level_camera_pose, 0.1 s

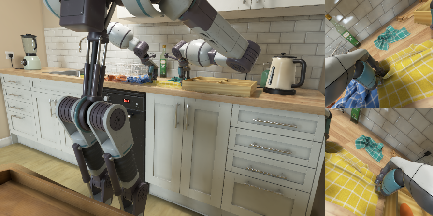R 148 197 1421, 1 100 0, 48 -1 88, 0, tips 22 48 153, 31 64 154, 5 60 155. L -68 198 1544, -1 100 1, -47 1 -88, 0, tips 23 -44 152, 37 -59 154, 7 -57 153. Base. Camera 1128, 1 25 97, 100 -3 0
R537549605501600500548499588000t500500500i500500500m500500500 L483550636499600501453501412000t500500500i500500500m500500500 B500500500

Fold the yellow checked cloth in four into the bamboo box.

R537547606501600500548499588000t503527488i498483492m501491495 L483548636499600501453501412000t502475490i492514493m500506497
